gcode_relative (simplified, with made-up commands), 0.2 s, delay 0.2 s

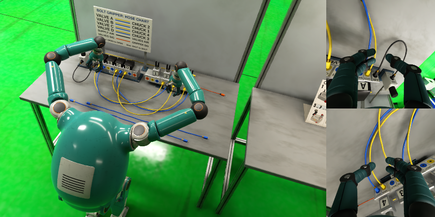R 529 -285 130, 9 14 -99, 47 87 17, 23, tips 0 -20 146, 12 19 146, -12 20 147. L 557 280 125, -5 26 -97, -44 86 25, 22, tips 0 20 145, 12 -19 146, -12 -19 147. Base. Camera -707 -496 1293, 67 14 -73, 29 -95 8

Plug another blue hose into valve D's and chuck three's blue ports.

T1 G91 G1 X-35.7 Y-23.1 Z1.4 A-0.6 B0.8 C-8.2 S22.5
T2 G91 G1 X-32.2 Y8.7 Z2.2 A-1.7 B-1.1 C7.7 S21.7
